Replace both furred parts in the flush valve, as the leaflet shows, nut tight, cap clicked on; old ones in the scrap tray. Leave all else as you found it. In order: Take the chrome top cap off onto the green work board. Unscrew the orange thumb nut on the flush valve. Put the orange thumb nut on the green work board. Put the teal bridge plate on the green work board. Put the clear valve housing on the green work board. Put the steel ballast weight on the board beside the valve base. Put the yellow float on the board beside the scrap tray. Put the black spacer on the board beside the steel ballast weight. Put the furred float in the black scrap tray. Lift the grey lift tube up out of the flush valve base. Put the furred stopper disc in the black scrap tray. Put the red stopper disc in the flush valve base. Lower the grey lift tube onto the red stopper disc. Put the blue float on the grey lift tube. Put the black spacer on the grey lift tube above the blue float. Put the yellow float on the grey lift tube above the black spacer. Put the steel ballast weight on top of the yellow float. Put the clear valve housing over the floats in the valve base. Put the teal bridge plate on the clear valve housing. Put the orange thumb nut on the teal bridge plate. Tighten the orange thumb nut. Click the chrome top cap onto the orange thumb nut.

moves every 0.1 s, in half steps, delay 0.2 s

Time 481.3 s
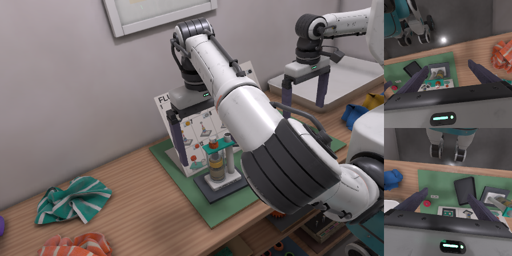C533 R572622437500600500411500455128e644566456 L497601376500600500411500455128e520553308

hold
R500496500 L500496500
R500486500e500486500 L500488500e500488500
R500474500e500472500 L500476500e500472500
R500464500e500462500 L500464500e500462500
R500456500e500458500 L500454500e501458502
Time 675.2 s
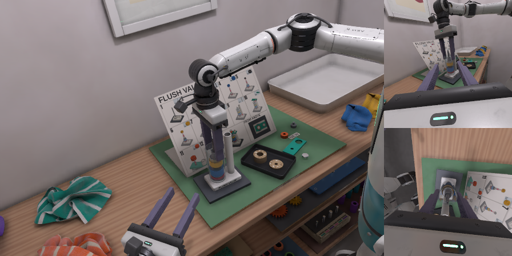C533 R498634414500600500456500590068e568559441 L477626369541500591591500459060e498594260

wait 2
R500482500
R500460500
R500432500
R500412500500500500490
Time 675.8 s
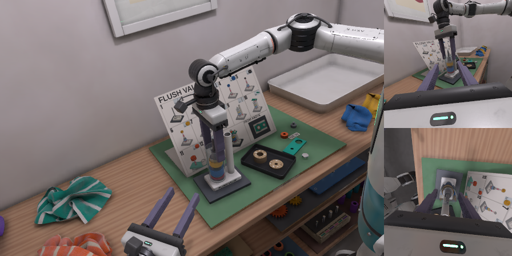C533 R498632414500600500456500590067e568557441 L477626369542500591591500458060e498594260

R505416503
R514438506
R538478518500496500500
R563512532500492500500
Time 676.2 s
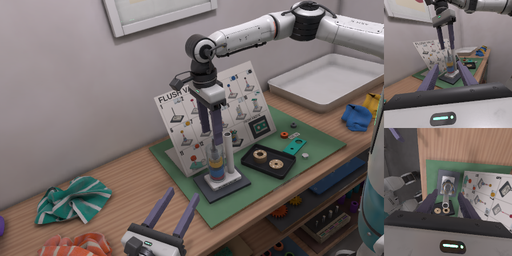C533 R499615415500600500456500590057e570549440 L477625369542500591591500458060e498594260

R580534542499490498500e566500567
R586542543499490498500e572510567
R588546540499490498500e576518564
R586550543499490498500e578520557
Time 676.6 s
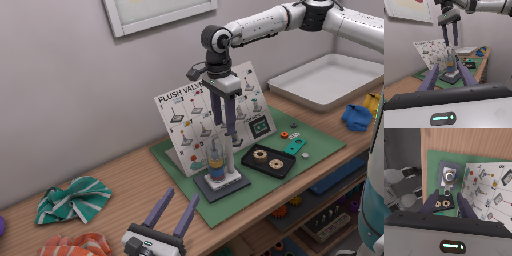C533 R513618422500600500451500587057e584549454 L477626369542500591591500458060e498594260

R586552543499488498500
R586552541499488498500
R584554541499490498500
R581556540500490500500
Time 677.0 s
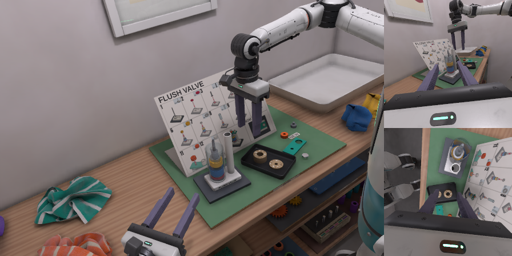C533 R532629431500600500444500583057e601554466 L477626369542500591591500458060e498594260

R581558540500490500500
R581558540499490498500
R581560540499490498500
R577562539500488500500e581524507
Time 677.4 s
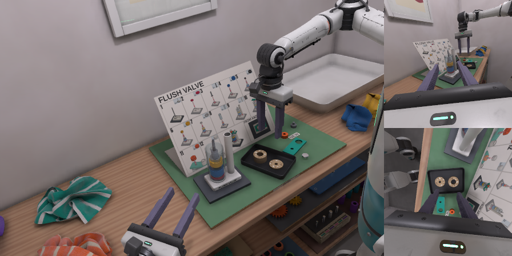C533 R550641440499600500437500578057e620561472 L477626369542500591591500458060e498594260

R572566536500488500500
R565566532502490499500
R545556521501494498500
R522540513499496498500
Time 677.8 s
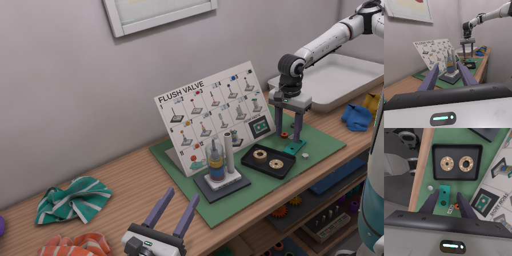C533 R567655448499600500431500572057e637567472 L477626369541500591591500459060e498594260

R508520506
R502506501
hold
hold
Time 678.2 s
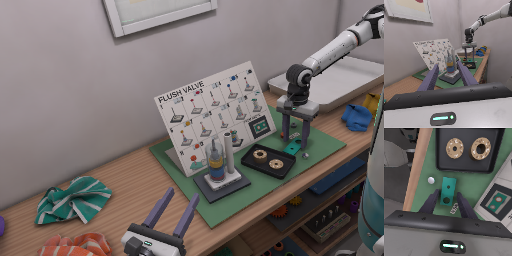C533 R572663450500600500429500570057e639569472 L477625369541500591591500459060e498594260

R499506498
R499514498500498500500
R499516498
R499514498
R500508500
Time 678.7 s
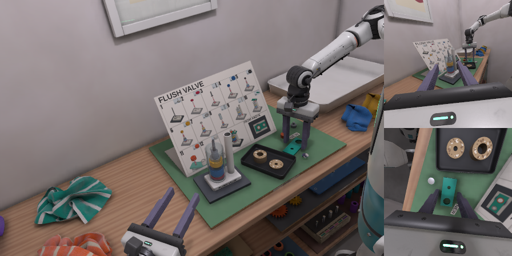C533 R572665450500600500428500570057e638570472 L477626369541500591591500459060e498594260

hold
R500500500
R500500500500500500481
hold
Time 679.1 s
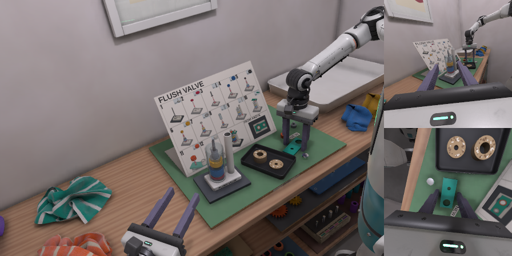C533 R572666450500600500428501570057e638570472 L477626369541500591591500459060e498594260

hold
hold
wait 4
R499484498500502500500
R497464497
